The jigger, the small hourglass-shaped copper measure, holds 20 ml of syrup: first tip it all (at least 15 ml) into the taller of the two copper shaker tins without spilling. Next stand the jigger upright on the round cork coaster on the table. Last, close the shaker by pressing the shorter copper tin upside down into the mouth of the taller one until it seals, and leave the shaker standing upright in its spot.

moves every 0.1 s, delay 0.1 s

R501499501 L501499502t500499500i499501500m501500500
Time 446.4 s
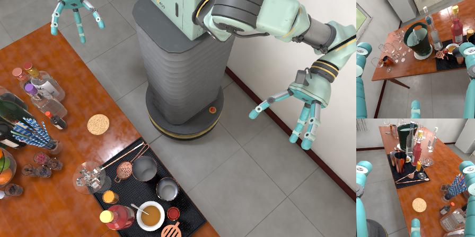C568 R416670391521540411406533493142t500418647i571541647m429541647e379699483 L561649298450544425417500556142t500582647i571459647m429459647e527596347

L503498510504501498500t500491500i492505500m508505500
L506498524510503496500t500488500i490506500m510506500
L510497543518506493500t500489500i490505500m510506500
L513497561525509490500t500492500i490505500m509505500
L516497571529510488500t500494500i490505500m510506500
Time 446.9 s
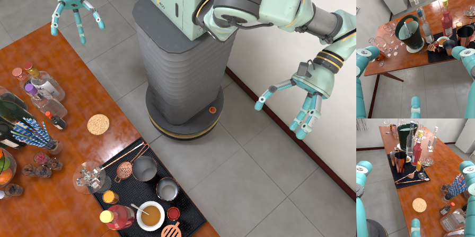C568 R416670391521540411406533493142t500418647i571541647m429541647e379699483 L563649311449560439420495560120t500568647i559466647m441466647e528592353

L517497575531511487500t500495500i490506500m510506500
L517498575532511487500t500495500i491506500m510505500
R500499501 L517498575533511487500t500493500i490506500m510505500e496490522
L517499574533511487500t500492500i490506500m510506500
L517499574533511487500t500491500i490506500m510506500e490501499
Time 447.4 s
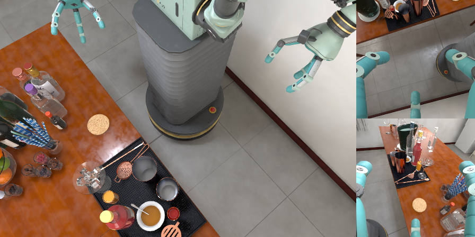C568 R416670391521540411406533493142t500418647i571541647m429541647e379699483 L571650346458589484428478566091t500558647i544475647m456474647e528586365

L515496572534511488500t500491500i496503500m504503500e486507487
L513492568536512489500t500492500i496503500m504503500e485510481
L509484556538511492500t500492500i496502500m504502500e486511481
L506475543539510495500t500500499i498501500m502501500
L501464528540508499500t500492498i488507497m512507497
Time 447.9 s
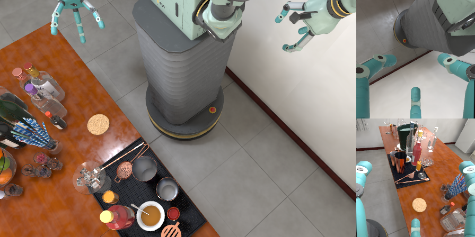C568 R416670391521540411406533493142t500418647i571541647m429541647e379699483 L576645376474588540434453559072t500547647i537479647m463479647e523589359

L496457515540507502500t500496500i499500500m501501500
L490454503540504505500t500495500
L483456494540501506500t500498501
L472463485539496508500i502499500
L461472476538491509500
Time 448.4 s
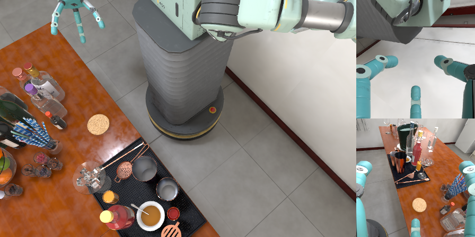C568 R416670391521540411406533493142t500418647i571541647m429541647e379699483 L570625379472546584441423523066t500541647i535480647m465480647e518602341

L452484469535486509500e480587432
L447493465532483508500e483601437
L445501464527481506500e489609447
L444509463522478505500e499614458
L445517464515475502500
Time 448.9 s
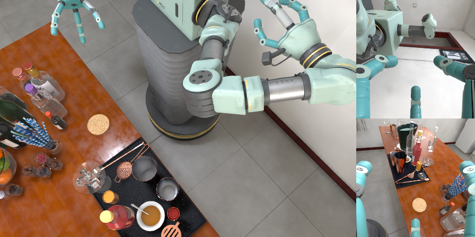C568 R416670391521540411406533493142t500418647i571541647m429541647e379699483 L545620362447500585452418470066t500541647i535480647m465480647e512645315

L450526465507473499500
L454533467500472495500
L458540468495471492500
L460545469491470490500e562581509
L465548467486470489500e567570517
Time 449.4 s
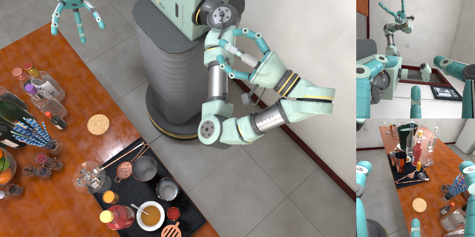C568 R416670391521540411406533493142t500418647i571541647m429541647e379699483 L523636345416503555464421450066t500541647i535480647m465480647e532690311

L469550465483472489500e563557522
L475552461479474488500
L480555458476477488500
L487556456473479488500
L491556455472481488500
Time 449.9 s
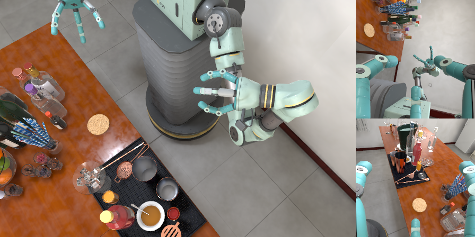C568 R416670391521540411406533493142t500418647i571541647m429541647e379699483 L512661325406530514467413464066t500541647i535480647m465480647e559712323

L493556454471482488500
L493556453471482488500
L493557453470482488500
L493557454470482488500
L494559455471484489500
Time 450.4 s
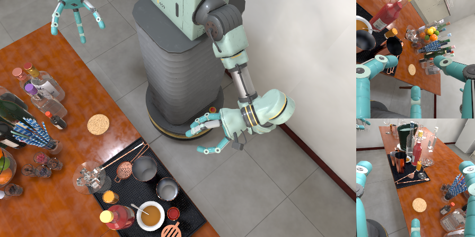C568 R416670391521540411406533493142t500418647i571541647m429541647e379699483 L509688302415544471456411495066t500541647i535480647m465480647e570728340

L496559456472487490500
L499558460475491493500e480544545
L501555464478496495500e475539542
L504554468481500497500e475533537
L507553470483504498500e480524531
